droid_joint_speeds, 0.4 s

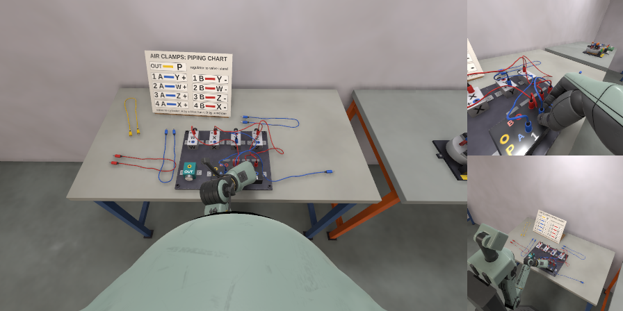R joints -11 -13 127 -32 -78 82, 520 -12 75, 47 17 -87, 41 -91 4, 2, tips 19 42 149, 21 72 151, 8 54 75, -13 52 67. Torso joints 703. Base. Head 0 56. Camera 101 0 811, 56 0 -83, 0 -100 0

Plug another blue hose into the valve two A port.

[0.00, 0.02, 0.00, 0.00, -0.01, -0.01, 0.93, 0.000, -0.009, 0.000, -0.002, 0.010, 0.000, 0.000, -0.001, 0.006, 0.000, -0.003, 0.005, 0.000, 0.000, 0.000, 0.000, 0.00, 0.00]
